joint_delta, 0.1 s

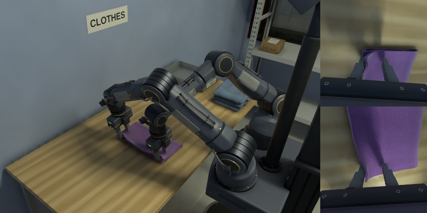R joints -52 71 6 66 -24 71 71, 361 210 33, 0 -19 -98, -4 -98 19, 39. L joints 5 49 4 73 -15 59 3, 581 202 34, -1 -18 -98, -4 -98 18, 39. Torso joints 459. Base. Camera -134 934 842, 48 -68 -55, -80 -59 3

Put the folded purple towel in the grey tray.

R506493505512502473500509 L486499486501483501513509 B500500500
